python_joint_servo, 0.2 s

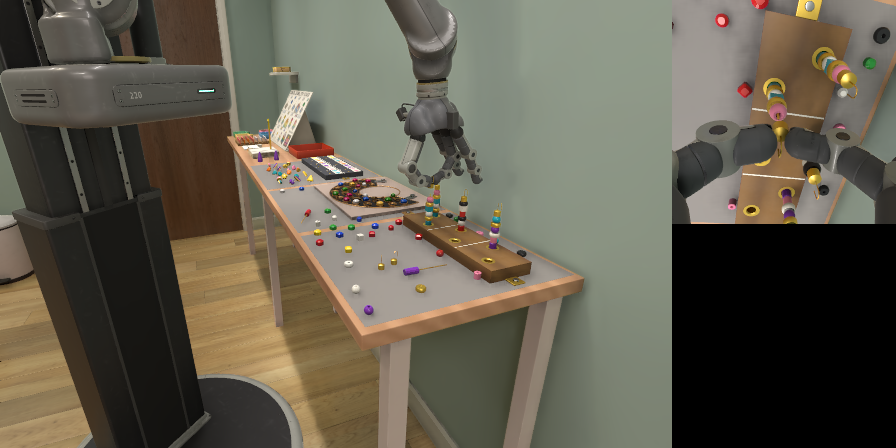R joints -57 47 -16 102 17 34 -44, 458 408 918, 4 8 -100, 51 86 9, 4, tips 0 -17 158, 30 105 172, 0 11 160, -30 98 175. Torso joints 878. Base. Camera 693 -368 1138, -49 79 -36, 86 51 -3
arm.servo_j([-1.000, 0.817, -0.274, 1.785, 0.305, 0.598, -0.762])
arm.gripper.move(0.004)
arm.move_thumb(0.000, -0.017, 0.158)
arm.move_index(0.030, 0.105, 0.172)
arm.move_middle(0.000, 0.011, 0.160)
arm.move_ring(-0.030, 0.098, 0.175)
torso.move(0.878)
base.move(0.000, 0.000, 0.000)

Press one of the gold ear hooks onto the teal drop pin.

arm.servo_j([-0.998, 0.815, -0.271, 1.789, 0.308, 0.593, -0.765])
arm.gripper.move(0.000)
arm.move_thumb(0.000, -0.012, 0.155)
arm.move_index(0.030, 0.109, 0.170)
arm.move_middle(0.000, 0.003, 0.156)
base.move(0.000, 0.000, 0.001)
